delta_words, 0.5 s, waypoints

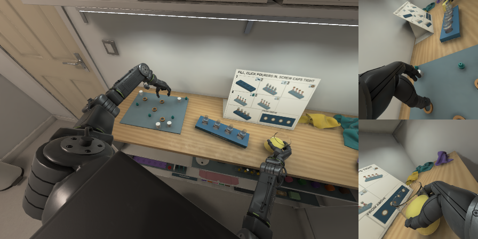R 507 565 291, 15 26 95, 99 0 -16, 62, tips 13 4 105, 17 78 106, 3 79 105, -11 79 102, -23 75 92. L -102 511 601, 0 100 0, -95 0 -31, 50, tips 13 -8 105, 20 -71 105, 5 -71 105, -8 -34 56, -18 -33 50. Base. Head 32 52. Camera 1472, 0 79 62, 100 0 0

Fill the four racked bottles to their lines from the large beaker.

R right 8 up 58 near 58 tipaway 0 close 15t502538492i500482500m500486499r501493500l500498501 L right 0 open 1t500500500i500500500m500500500l500500499 B500500500
